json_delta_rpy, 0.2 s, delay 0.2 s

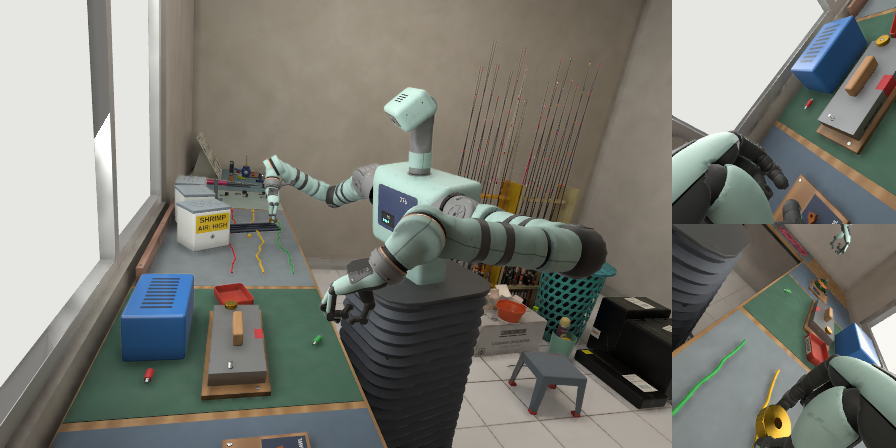R 317 -439 135, -1 0 -100, 37 93 -1, 14, tips 13 21 104, 13 56 105, 5 37 53. L 490 398 216, 0 0 -100, -90 43 0, 5, tips 14 -26 90, 15 -52 92, 5 -37 62. Base. Camera 819 903 569, -48 -83 -29, -88 46 12

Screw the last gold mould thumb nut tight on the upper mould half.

{"right": {"position": {"x": 35.7, "y": 39.4, "z": 2.3}, "rotation": {"roll": -0.1, "pitch": 0.0, "yaw": 1.4}, "grip": 0.01}}
